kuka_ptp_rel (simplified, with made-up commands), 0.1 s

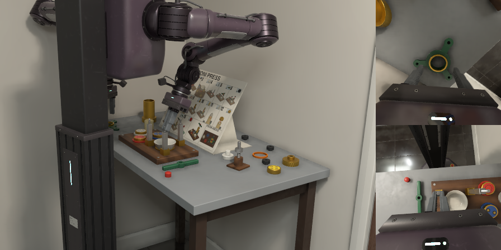R joints 85 26 -114 123 -63 7 16, 204 -49 125, -43 9 -90, 22 98 -1, 7. L joints 75 91 -111 111 -56 -12 34, 300 433 61, 0 0 -100, -95 -31 0, 76. Torso joints 755. Base. Camera -944 -1235 630, 70 66 -29, 69 -72 2

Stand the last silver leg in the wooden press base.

R: GRIP(31.7)
